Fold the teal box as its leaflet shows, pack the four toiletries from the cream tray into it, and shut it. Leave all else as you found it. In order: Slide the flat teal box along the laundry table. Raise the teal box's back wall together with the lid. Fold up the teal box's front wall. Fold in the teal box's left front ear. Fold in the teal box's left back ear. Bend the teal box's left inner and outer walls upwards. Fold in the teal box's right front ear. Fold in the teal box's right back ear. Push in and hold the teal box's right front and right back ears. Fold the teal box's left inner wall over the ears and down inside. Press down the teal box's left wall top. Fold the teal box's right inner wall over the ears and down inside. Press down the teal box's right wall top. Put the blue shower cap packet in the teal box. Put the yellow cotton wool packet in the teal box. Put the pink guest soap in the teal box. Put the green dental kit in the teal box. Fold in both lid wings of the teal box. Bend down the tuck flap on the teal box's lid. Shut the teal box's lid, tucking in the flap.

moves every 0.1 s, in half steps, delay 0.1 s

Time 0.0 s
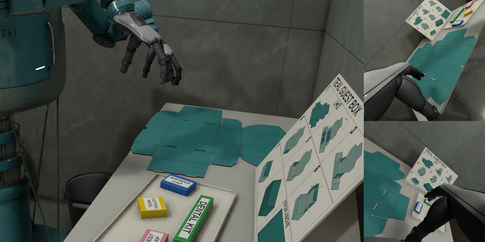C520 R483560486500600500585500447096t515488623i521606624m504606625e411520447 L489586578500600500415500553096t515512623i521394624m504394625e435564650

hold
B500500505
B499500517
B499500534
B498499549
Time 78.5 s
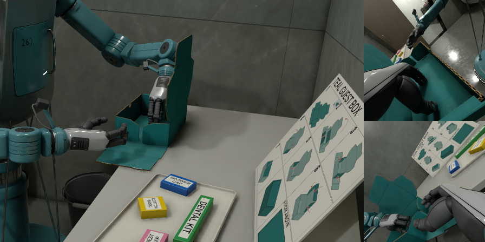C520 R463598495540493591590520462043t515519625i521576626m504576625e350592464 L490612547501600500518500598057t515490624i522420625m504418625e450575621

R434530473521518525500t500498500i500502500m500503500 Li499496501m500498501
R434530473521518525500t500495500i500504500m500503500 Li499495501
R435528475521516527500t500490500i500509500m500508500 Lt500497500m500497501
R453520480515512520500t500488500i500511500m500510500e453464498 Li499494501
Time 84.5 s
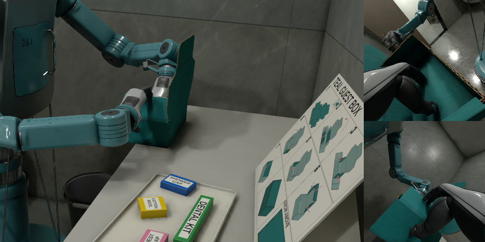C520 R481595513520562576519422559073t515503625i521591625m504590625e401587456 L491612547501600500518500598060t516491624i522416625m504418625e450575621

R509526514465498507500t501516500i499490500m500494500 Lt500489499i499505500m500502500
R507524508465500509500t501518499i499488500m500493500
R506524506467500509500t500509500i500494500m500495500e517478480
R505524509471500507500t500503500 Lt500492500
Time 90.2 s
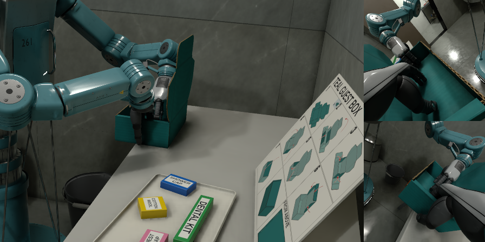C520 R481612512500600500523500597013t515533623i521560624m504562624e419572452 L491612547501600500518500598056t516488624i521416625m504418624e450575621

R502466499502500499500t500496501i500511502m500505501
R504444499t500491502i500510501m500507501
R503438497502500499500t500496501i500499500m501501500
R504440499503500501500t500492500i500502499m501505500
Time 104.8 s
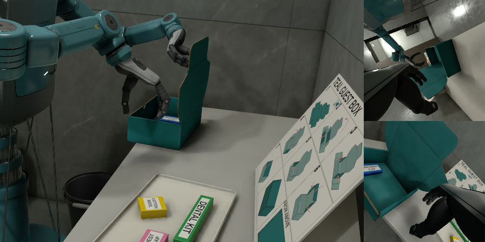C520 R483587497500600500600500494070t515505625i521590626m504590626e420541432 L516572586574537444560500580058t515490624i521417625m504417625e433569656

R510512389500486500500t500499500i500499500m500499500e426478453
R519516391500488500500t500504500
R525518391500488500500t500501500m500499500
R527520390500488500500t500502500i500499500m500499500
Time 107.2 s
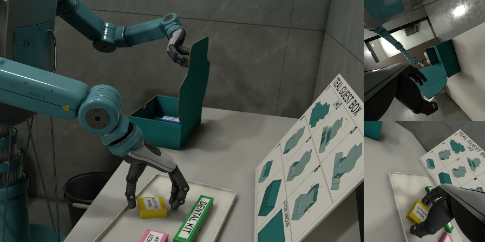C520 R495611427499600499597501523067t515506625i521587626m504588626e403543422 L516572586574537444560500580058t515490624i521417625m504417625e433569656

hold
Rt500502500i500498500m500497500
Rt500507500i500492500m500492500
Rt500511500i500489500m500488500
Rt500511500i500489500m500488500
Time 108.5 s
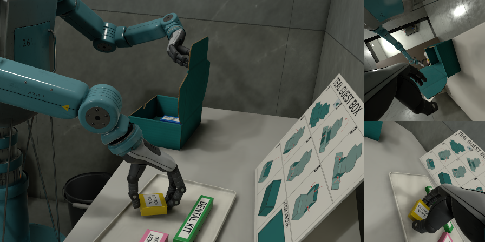C520 R495610427499600499597501523046t515515625i521576625m504576625e403542422 L516572586574537444560500580058t515490624i521417625m504417625e433569656

R500450500
R500468500
hold
hold
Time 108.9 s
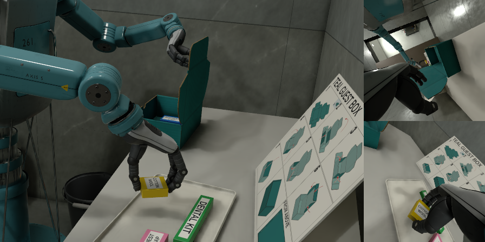C520 R495600427499600499597501523045t515515624i522575625m504576625e402539421 L516572586574537444560500580058t515490624i521417625m504417625e433569656

hold
R494492540502510499500
R486482578500520500500
R481478595500522500500
R479478595500522500500e499488498
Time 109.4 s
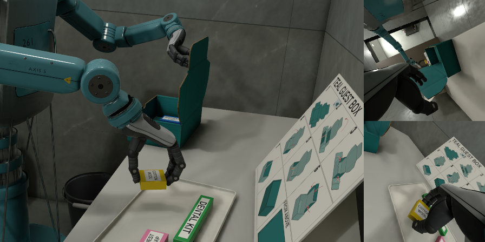C520 R494599433499600500598501518045t515515624i522575625m504576625e400538420 L516572586574537444560500580058t515490624i521417625m504417625e433569656

R478480593503524501500
R478480593503524501500
R480480593500524500500
R480480593500524500500
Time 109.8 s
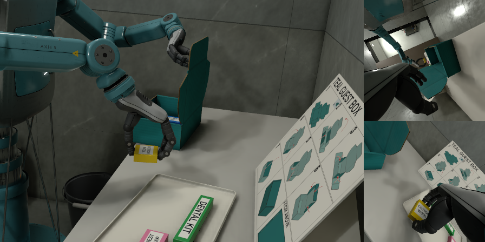C520 R489594455499600500600501500045t515515624i522575625m504576625e401537420 L516572586574537444560500580058t515490624i521417625m504417625e433569656

R478480593502524499500
R478480593502524499500e557506532
R482482594501522502500
R489484596501518502500
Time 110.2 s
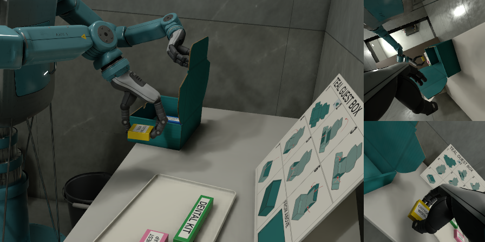C520 R485590473499600500599501485045t515515624i522575625m504575625e410539425 L516572586574537444560500580058t515490624i521417625m504417625e433569656

R501490599500514500500
R511494599500510500500
R523498602e574508579
R529500602e570504584
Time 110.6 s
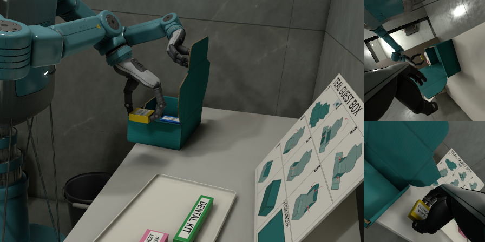C520 R483587493499600500596501472045t515515624i522575625m504575625e426542437 L516572586574537444560500580058t515490624i521417625m504417625e433569656

R530502604e561504590
R530504604e554506594
R532504603e546504596
R530508598e537504595
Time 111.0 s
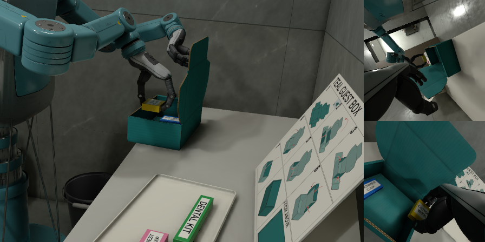C520 R490588518499600500596501471045t515515624i522575625m504576625e439543456 L516572586574537444560500580058t515490624i521417625m504417625e433569656

R528522586
R523542570
R517566547
R511580526
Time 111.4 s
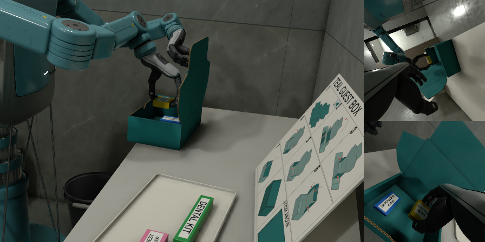C520 R495591534498600500596501471045t515515624i522575625m504575625e445545475 L516572586574537444560500580058t515490624i521417625m504417625e433569656

R506576511
R503564503e492524509
R500546500
R500530500t501508499i499494499m500496499
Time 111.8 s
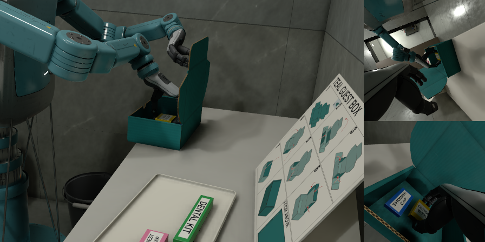C520 R498608540499600500596501471045t515515624i522575625m504575625e444552480 L516572586574537444560500580058t515490624i521417625m504417625e433569656

R499514498t500503500i500498500m500499500
R500504500t500499500i500501500m500501500
Rt500499500i500502500m500502500
Rt500499500i500502500m500502500
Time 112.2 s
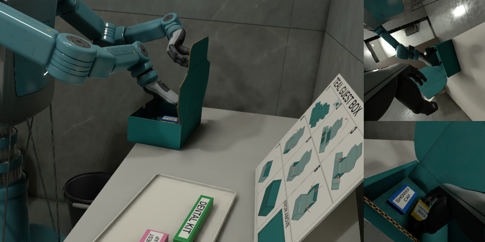C520 R498612540499600500596501471047t515514624i521576626m504576626e443554480 L516572586574537444560500580058t515490624i521417625m504417625e433569656

Rt500498500i500502500m500503500
Rt500495500i500506500m500506500
Rt500492500i500510500m500509500
Rt500494500i500508500
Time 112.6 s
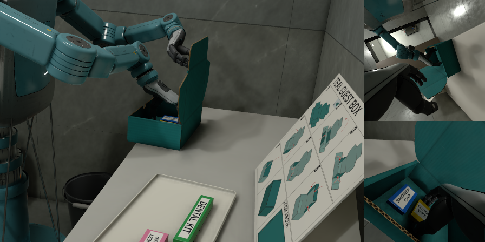C520 R498612540499600500596501471056t515510624i521581626m504581626e443554480 L516572586574537444560500580058t515490624i521417625m504417625e433569656

Rt500497500
hold
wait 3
R500474500
R499448498
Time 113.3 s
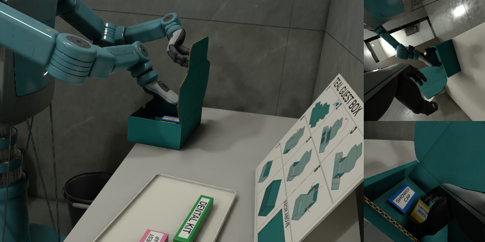C520 R498612540499600500596501471066t515506624i521587626m504587626e443554480 L516572586574537444560500580058t515490624i521417625m504417625e433569656

R496428493
R488424483
R482426464e504462454
R475436443t500501500
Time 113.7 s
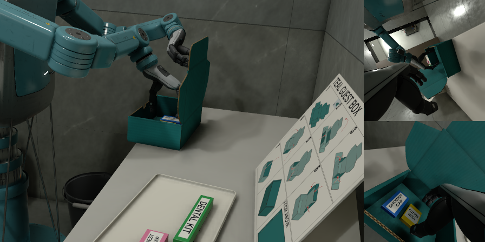C520 R496598538499600500596501471066t515506624i521587626m504587626e445549477 L516572586574537444560500580058t515490624i521417625m504417625e433569656

R471456423
R468474409t500502500
R470488401499498503500t500501500i500499500m500499500e461490406
R469496399i499500500m500500499e452488404
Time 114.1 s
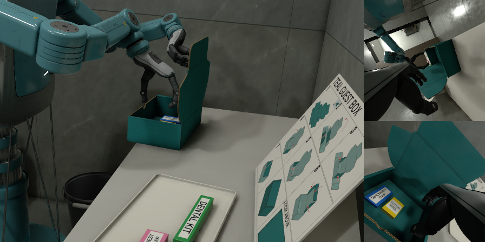C520 R491589526499600500596501471065t515507624i521587626m504587626e441544461 L516572586574537444560500580058t515490624i521417625m504417625e433569656

R470498396500498500500i500499500m500499500e442490407
R470498396t500501500i500498500m500499500e435488412
R472498395t500504500
R477498396t500502500m500499500
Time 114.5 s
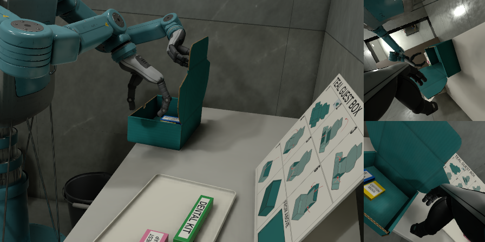C520 R484587501500600500596501473064t515507624i521586625m504586625e429542441 L516572586574537444560500580058t515490624i521417625m504417625e433569656

R487502395499498503500m500499500
R499506395
R509510394i500499500m500499500
R516512394500500500500i499500500
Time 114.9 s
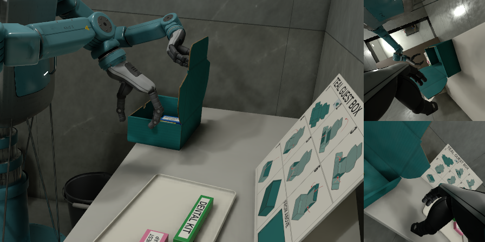C520 R481588479499600500597501474061t515510624i521585625m504585625e413539426 L516572586574537444560500580058t515490624i521417625m504417625e433569656

R518512393i500499500m500499500e446482471
R518512395500498500500i500500499
R520512394t500505500i500497500m500499500
R518514395t500501500i500499500m500499500
